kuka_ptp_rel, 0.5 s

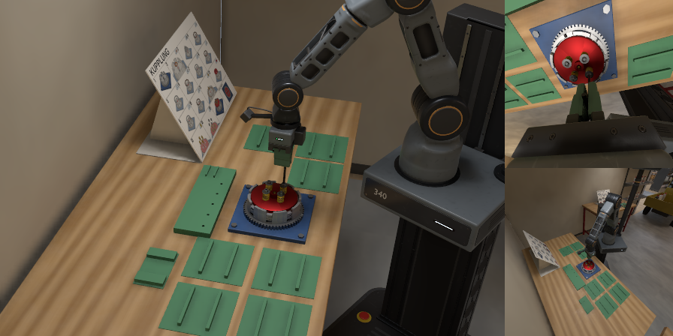R joints 47 17 127 0 37 18, 300 -258 156, -1 1 -100, -91 -42 0, 4. Torso joints 591. Base. Camera 1421 600 1088, -63 -54 -56, -67 74 4

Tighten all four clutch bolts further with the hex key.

PTP_REL {A1 0.49, A2 0.09, A3 -0.12, A4 0.29, A5 0.28, A6 14.55}
GRIP(0.0)
